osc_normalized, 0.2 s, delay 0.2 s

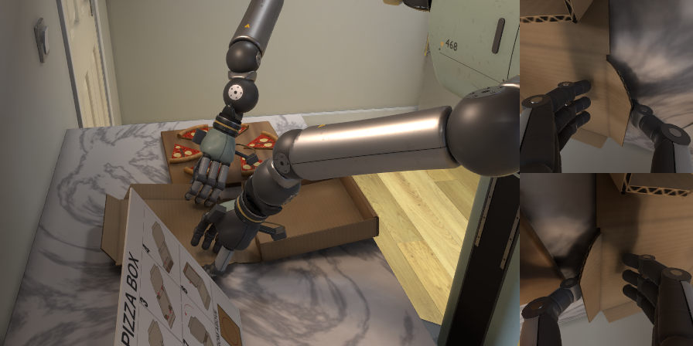R 621 -197 32, 51 22 -83, -1 97 26, 42, tips 0 -32 145, 23 28 146, 0 28 147, -23 28 146. L 653 18 32, 42 -37 -83, 29 92 -26, 43, tips 0 33 146, 23 -27 146, 0 -28 146, -23 -28 147. Base. Camera 821 768 667, -29 -81 -51, -94 33 1

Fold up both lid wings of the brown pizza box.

[0.012, 0.024, 0.000, -0.107, 0.020, -0.069, 0.61, 0.000, 0.052, -0.012, 0.000, -0.021, -0.005, 0.000, -0.027, -0.006, 0.000, -0.027, 0.000, 0.002, -0.029, 0.002, 0.101, -0.022, 0.064, 0.54, 0.000, -0.007, -0.006, 0.000, 0.000, 0.000, 0.000, 0.000, 0.000, 0.000, 0.000, 0.000, 0.000, 0.000, 0.000]
